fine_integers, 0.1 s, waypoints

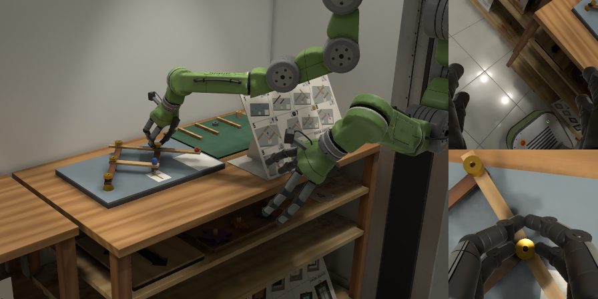R 481 -589 79, 19 -45 -87, -92 -39 0, 0, tips 18 -5 146, 18 8 146, -18 21 146, -18 -17 146. L 523 193 252, 41 -55 -73, -52 -80 31, 126, tips 18 74 147, 18 -74 147, -18 -74 147, -18 74 147. Base. Camera 1173 1157 809, -44 -81 -38, -88 47 2
48101,-58935,7921,23279,-15490,6086,0,1808,-454,14627,1842,845,14630,-1842,2058,14622,-1842,-1653,14634,52316,19254,25243,24818,-5800,7696,12610,1844,7398,14658,1842,-7406,14654,-1842,-7406,14654,-1842,7405,14655,0,0,0

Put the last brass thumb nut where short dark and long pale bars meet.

48119,-58905,7831,23247,-15527,6067,0,1808,-220,14521,1842,525,14515,-1842,1607,14479,-1842,-1154,14535,52290,19205,25264,24810,-5800,7708,12610,1844,7402,14656,1842,-7410,14652,-1842,-7410,14652,-1842,7410,14652,46,14,0
